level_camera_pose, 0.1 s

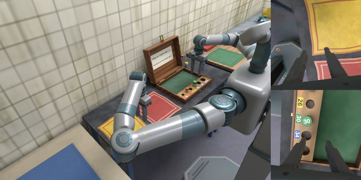R 398 815 1226, 0 100 -1, -67 1 74, 52. L -27 772 754, 1 100 0, -67 0 74, 46. Base. Camera 933, -5 61 79, 100 8 0
R600704557500600499433501574052 L493693438501600500433500574046 B500500500

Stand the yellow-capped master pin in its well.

R605704573500600500433500575052 L493693439
